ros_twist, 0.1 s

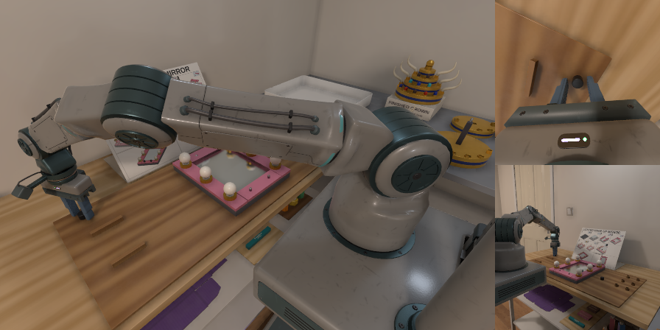R 668 320 24, 0 1 -100, 91 41 1, 36. Base. Camera 19 410 534, 52 -62 -59, -77 -64 0

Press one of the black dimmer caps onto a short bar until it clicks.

twist: {linear: {x: 0.004, y: 0.001, z: -0.006}, angular: {x: 0.00, y: 0.00, z: 0.00}}
gripper: {position: 0.000}
cmd_vel: {linear: {x: 0.000, y: 0.000}, angular: {z: 0.00}}
